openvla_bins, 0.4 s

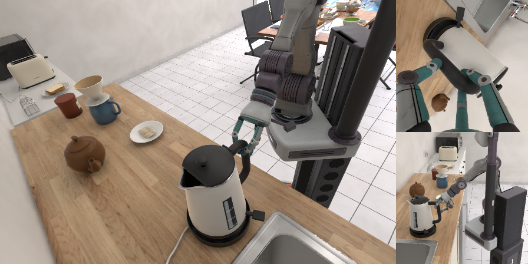R 114 48 551, -34 94 7, -58 -15 -80, 22, tips 0 -43 121, 3 1 121, -6 3 122. Camera 597, -14 -76 -64

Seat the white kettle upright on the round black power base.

130 137 137 128 129 129 74 128 128 128 128 128 128 128 128 129
